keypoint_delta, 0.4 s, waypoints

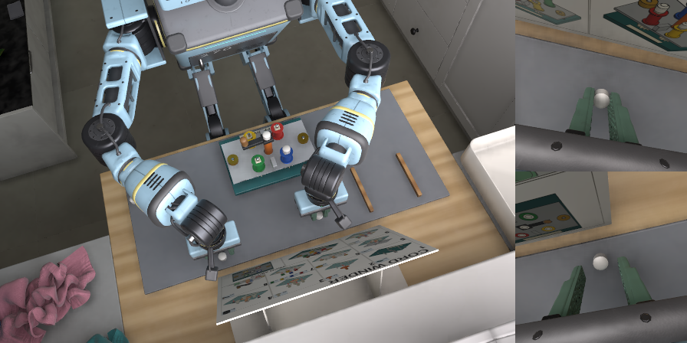R -170 1017 305, 0 100 0, -95 0 -30, 42. L 71 1015 398, 0 100 0, -96 0 -29, 19. Base. Camera 1062, -7 89 46, 100 8 0

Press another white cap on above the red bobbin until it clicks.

R500500500 L474438562517501505482501495
